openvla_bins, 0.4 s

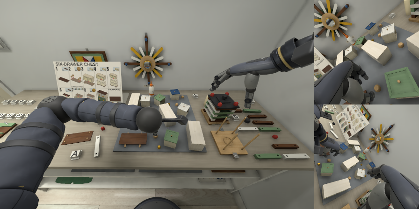R 246 -31 359, 0 75 67, -59 -54 60, 96, tips 15 -12 123, 21 106 124, 4 106 125, -13 107 122, -28 104 102. L -9 118 499, 0 75 67, 2 67 -75, 20, tips 15 -23 124, 15 -70 125, 6 -44 74, -10 -40 66, -21 -39 59. Base. Head -1 42. Camera 496, 0 -75 -66

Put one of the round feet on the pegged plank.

128 128 128 128 128 128 255 128 128 128 128 128 128 128 128 128 128 128 128 128 128 128 129 151 149 128 128 128 52 128 128 128 128 128 128 128 128 128 128 128 128 128 128 128 128 128 128 128 128
